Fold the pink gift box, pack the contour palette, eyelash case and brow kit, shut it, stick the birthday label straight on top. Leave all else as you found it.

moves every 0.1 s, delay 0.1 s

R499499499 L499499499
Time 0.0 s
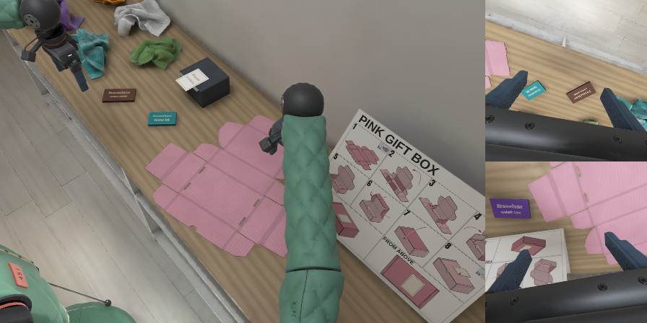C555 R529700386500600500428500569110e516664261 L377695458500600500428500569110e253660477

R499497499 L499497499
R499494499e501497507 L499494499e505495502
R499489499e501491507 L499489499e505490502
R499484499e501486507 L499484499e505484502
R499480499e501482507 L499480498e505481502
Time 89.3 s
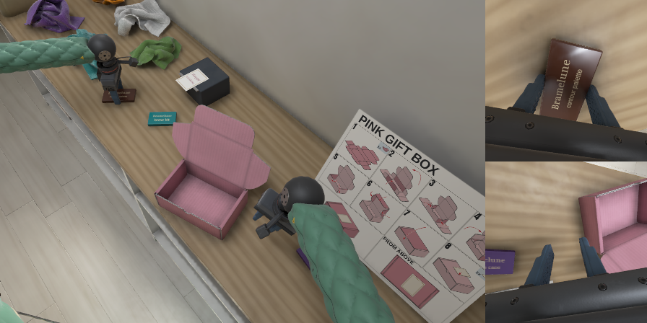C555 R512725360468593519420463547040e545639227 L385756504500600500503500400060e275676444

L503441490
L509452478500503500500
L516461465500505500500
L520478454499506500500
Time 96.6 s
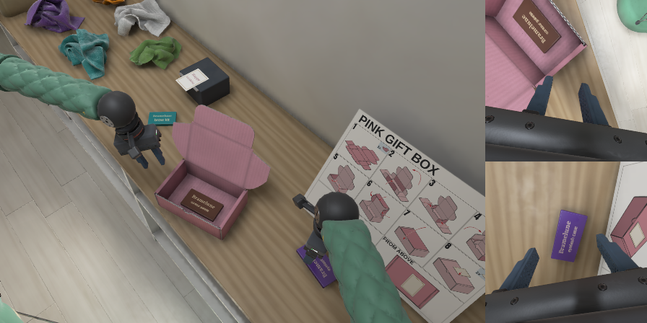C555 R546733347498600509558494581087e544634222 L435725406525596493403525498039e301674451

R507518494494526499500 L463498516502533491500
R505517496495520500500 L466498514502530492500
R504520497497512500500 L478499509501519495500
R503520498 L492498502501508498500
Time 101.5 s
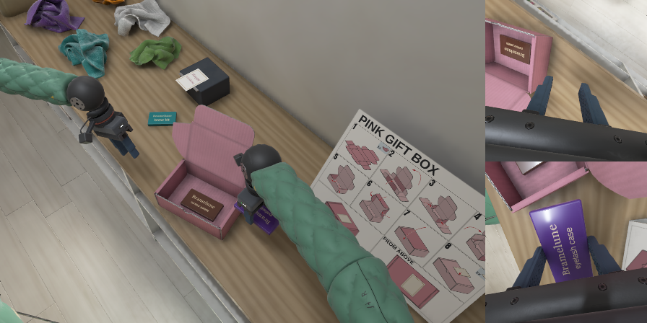C555 R506727369501600500566500575062e544626257 L418725414532593481420538547039e276669446

R450501526500491500500e490501552
R450501525501491500500e488504552
R450501525501492500500e486505552
R453501524500494500500e485505550
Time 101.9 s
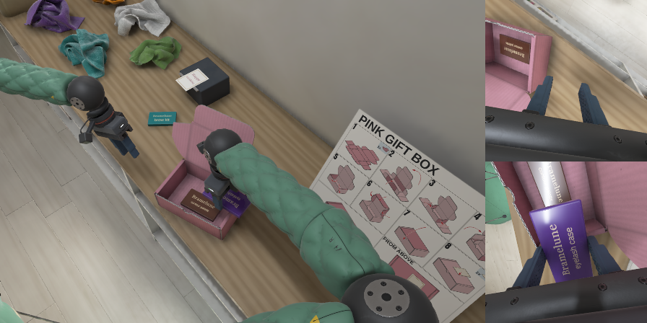C555 R485728381500600500556500583062e540625277 L418725414532593481420538547039e276669446

R459501521500496500500e484506546
R472499514e489505531
R486499506501499501500e495505515
R496499500
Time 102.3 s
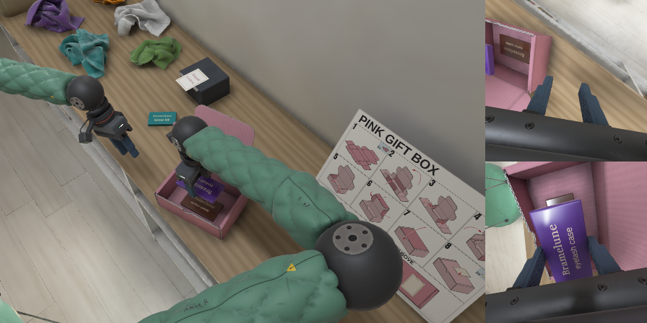C555 R468729390501600499551500586062e535625293 L418725414533593481420538547039e276669446

hold
hold
hold
hold
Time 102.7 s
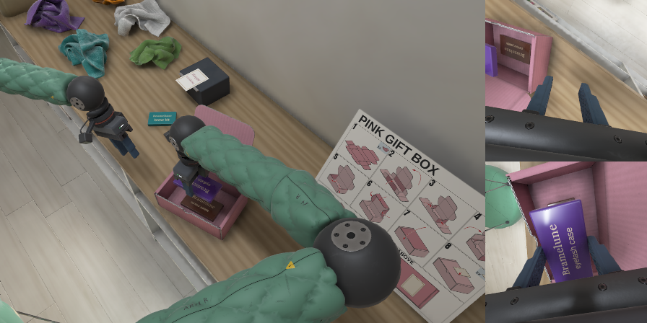C555 R467729390500600500551500586062e535626294 L418725414533593481420538547039e276669446

hold
R500499497
R501499497
hold
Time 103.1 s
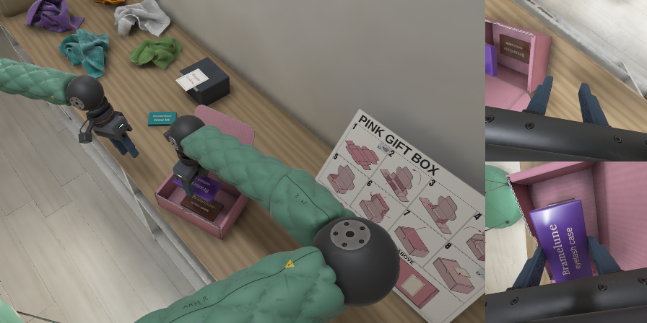C555 R467729391500600500551500586062e534626294 L418725414533593481420538547039e276669446

hold
hold
hold
R500520498
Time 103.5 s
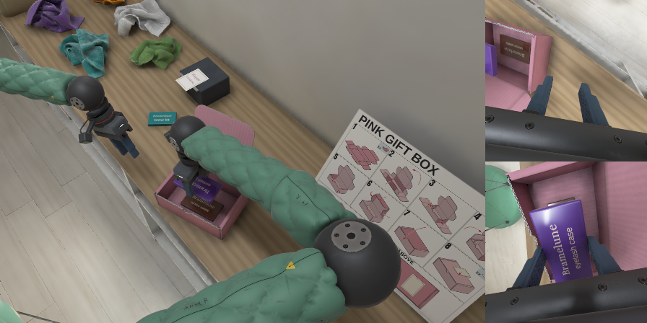C555 R467729390500600500551500586062e535626294 L418725414533593481420538547039e276669446

R500542498
R500555498e496534517
R501549499
R500534498
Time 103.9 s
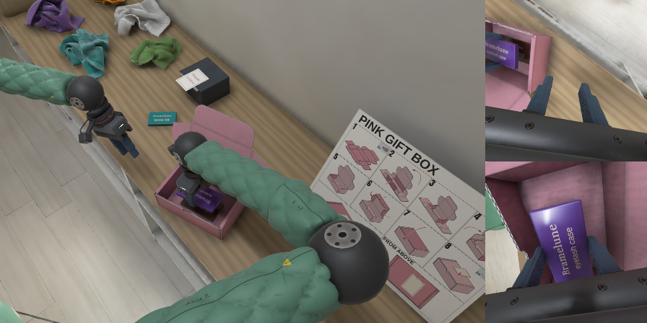C555 R467746390500600500551501586062e534634297 L418725414533593481420538547039e276669446

R500517499
R500508499
R500507498500500499512
R500504498
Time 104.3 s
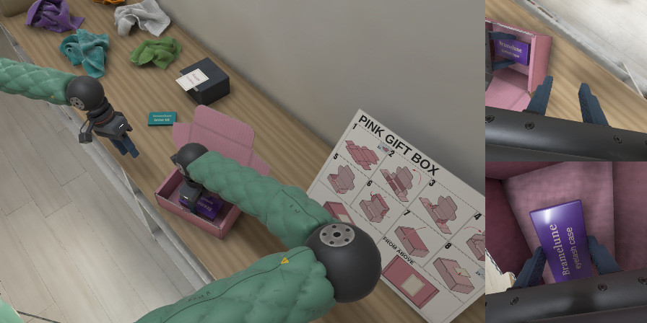C555 R467754390500600500551500586062e534640299 L418725414533593481420538547039e276669446

hold
hold
hold
hold
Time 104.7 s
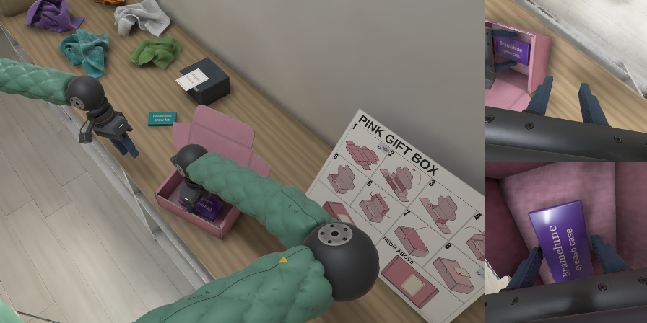C555 R467756390501600500551500586074e533641300 L418725414533593481420538547039e276669446

hold
hold
R500483499 L502498511499495501540
R500467499 L505497524498488503540
R500458499e501479495 L506497530498479504540
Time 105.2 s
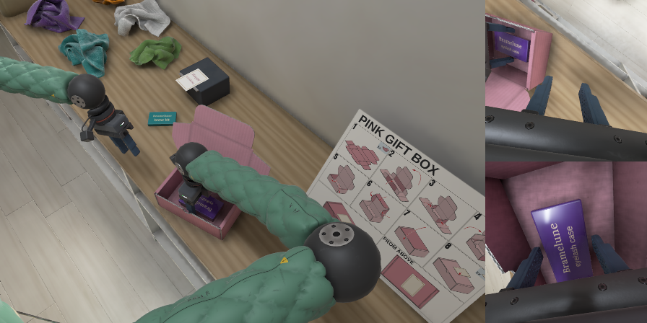C555 R467751390500600500551500586074e533640299 L419725417533593482418537543052e276669446

R500459498e500479496 L506497529497472505519
R502460497e500481495 L505497529497469506500
R506462495500498501466e503483489 L506496530497469506500
R514468489502493501500 L506498530497468506500
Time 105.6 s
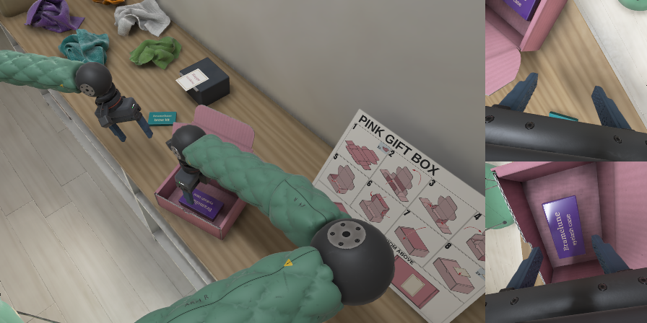C555 R468735390501600500550500586074e534630296 L421724430531595490405531505081e278668447

R521476484504486501500 L506499529497469506500
R528486480506478502500 L505500528497469507500
R530493479507472502500 L504501528497469506500
R531497479508468502500e513509454 L504503529497468506500
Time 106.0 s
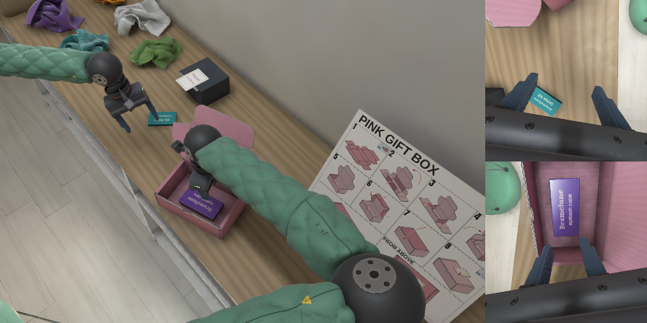C555 R477726384497600506528495596040e539626281 L423725443524597498411521461081e283668449

R530498479509467502500e511511454 L504505529497468506500
R529498478509467502500e509513454 L503506528497468506500
R530497478509467502500e507514455 L503506528497468506500
R530498477508467503500e505514457 L503508528497468507500
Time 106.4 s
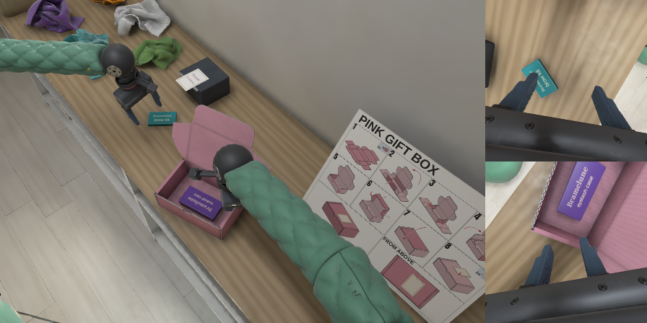C555 R490726375489598516481482597040e544629260 L425727456516599502437512423081e289669450

R530498477509467503500 L504508527497468507500
R530499477509467502500 L504511525497468506500
R529498477509467502500 L503514524497469506500
R528497477509467502500 L502518521498474505500
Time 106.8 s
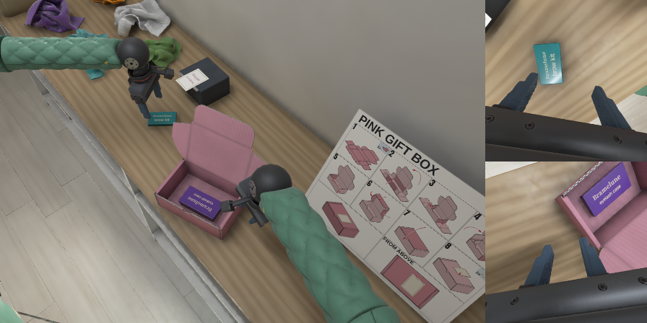C555 R503725366477595520441470575040e545635239 L427732467505600502477503403081e297671451

R527498478508469502500e499511478 L501521519498480504500
R517497486505480501500 L501524515499488502500
R504498495502492500500 L500525511
L500526506
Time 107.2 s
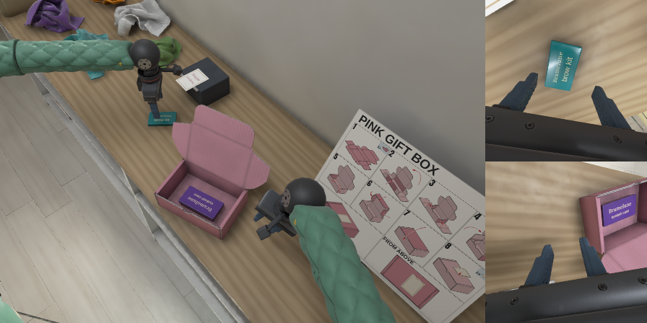C555 R512725359467593519420462547040e545639227 L428742474500600499502499400081e303675451

L499523503
L499516501
L499506500
L499501499
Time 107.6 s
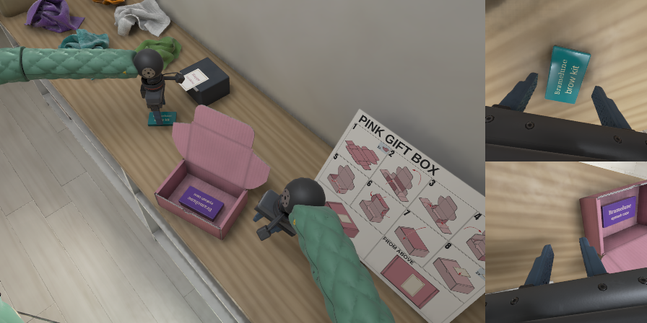C555 R512725359468593519420462546040e545639226 L428751476500600500502500400081e305679450

hold
hold
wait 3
R498498500 L498498500
R498498501
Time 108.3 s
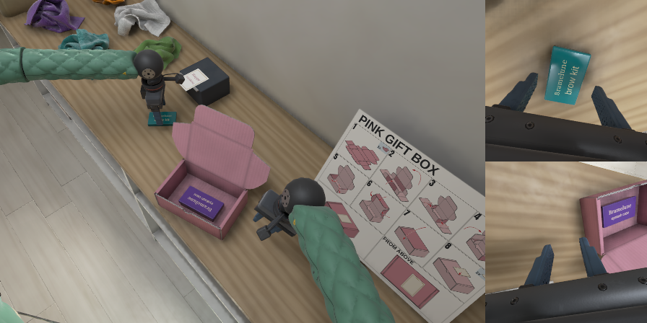C555 R512725359468593519420462546040e545639226 L428751476500600500502500400081e305679450

hold
hold
hold
L499506499500500500503
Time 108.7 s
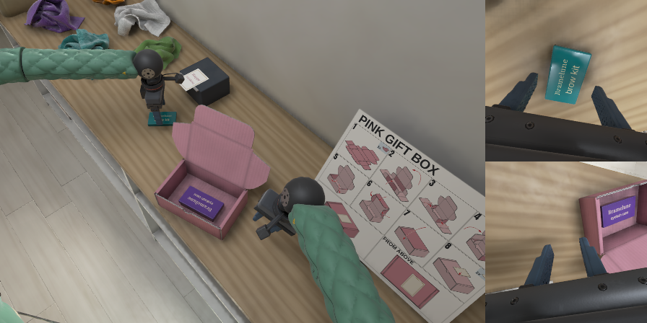C555 R512725359468593519420462546040e545639227 L428751476500600500502500400081e304679450

L499514498
L498519498500499500500
L498517499
L498509500
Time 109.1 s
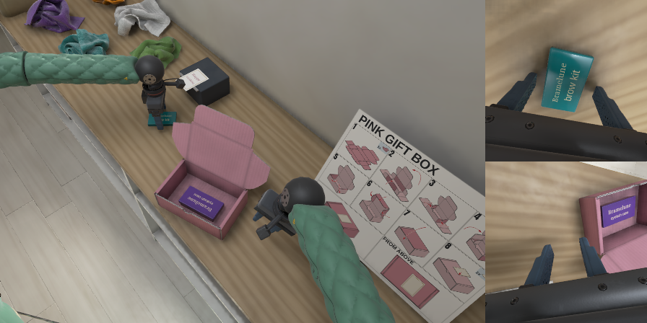C555 R512725359468593519420462546040e545639227 L428757476500600500502500400084e305681449

L499503500
hold
L499499499500500500469
L499498499
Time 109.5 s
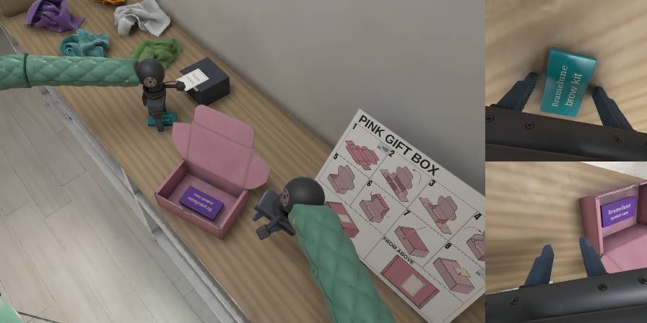C555 R512725359468593519420462546040e545639227 L428759476500600500503500400084e305682449

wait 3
L499498499500500500495
hold
hold
L499499500
L499487500e506495502
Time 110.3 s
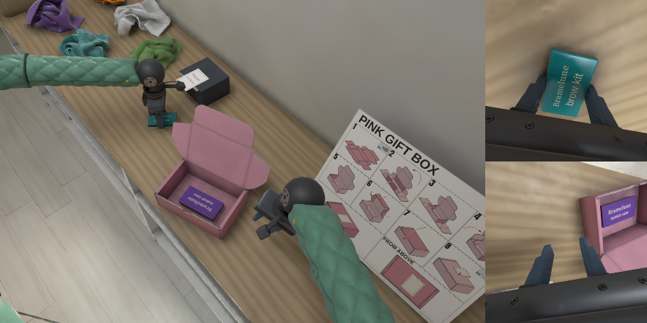C555 R512725359468593519420462546040e545639227 L428759476500600500503500400057e305682449

L499466500e504486504
L499449499
L498444497500501500500
L497447491500503500500
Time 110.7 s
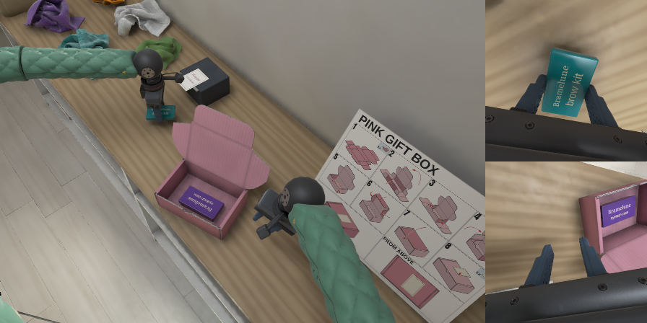C555 R512725359468593519420462546040e545639227 L428747476500600500503500400057e304677450

L497450481500506500500
L496457469500507500500
L495466459500508500500
L494474453499508500500
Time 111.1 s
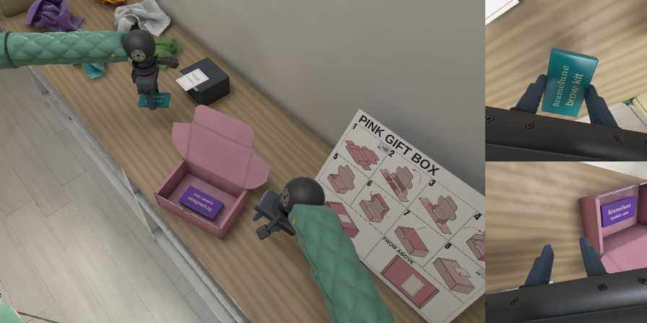C555 R512725359468593519420462546040e545639227 L427727468500600501496501400057e301669452

L494477450499508500500
L494479450499508500500
L496480449500508500500e506494502
L501484449500508500500
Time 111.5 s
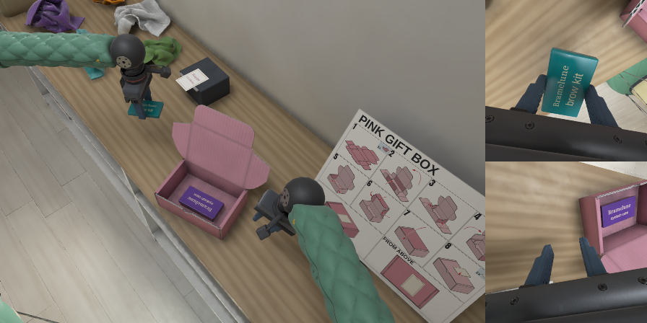C555 R512725359468593519420462546040e545639227 L425717448500600500484500401057e298667452

L509489449499508500500
L519498452499508501500
L529506457500508500500
L535512460500508500500
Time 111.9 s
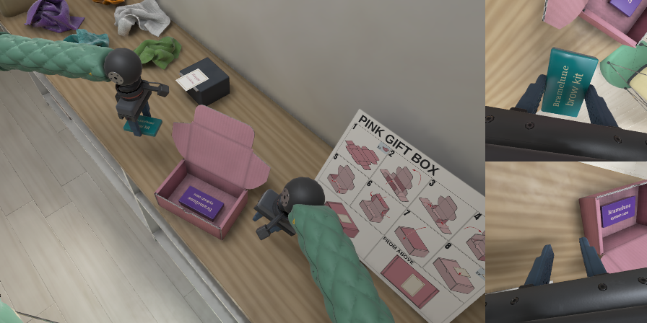C555 R512725359468593519420462546040e545639227 L429713428500600500473500404057e305666453

L536514463500507500500
R498498499 L536514465500507500500
L536513465500508499500
L536514465500508499500e550511492
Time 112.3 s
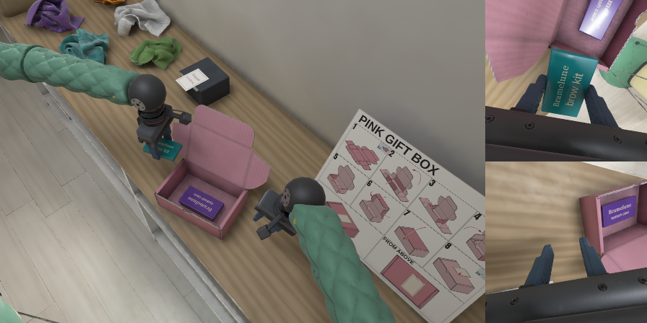C555 R512725359468593519420462546040e545639227 L444719412499600500462500407057e325671452

L535514465500508499500e550510490
L536513466500507499500
L533513469500505500500
L525510476
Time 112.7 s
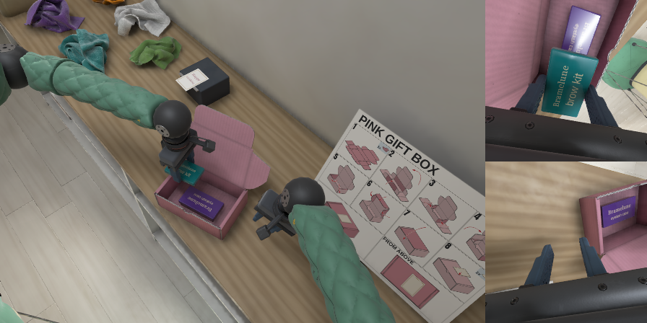C555 R512725359468593519420462546040e545639227 L460726397500600500452500412057e344675448

L513505486500501499500
L504501494
hold
hold
